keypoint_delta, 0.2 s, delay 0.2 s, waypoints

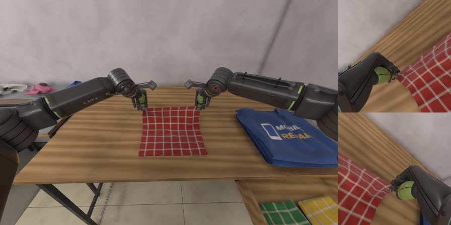R 143 356 525, -4 100 6, -5 -6 100, 0, tips 17 45 123, 23 54 127, 4 44 124, -13 46 122, -28 49 109. L -124 359 521, 6 100 5, -10 6 -99, 0, tips 15 -52 123, 23 -58 128, 2 -49 124, -13 -47 122, -28 -49 109. Base. Head 0 36. Camera 1250, 0 59 81, 100 0 0

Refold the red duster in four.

R505505445494498520492495520t504536478i496472486m502492494r500500500 L500504444505499523506495522t506464477i495531486m503510495r500500500l500499500 B499500501 E500501
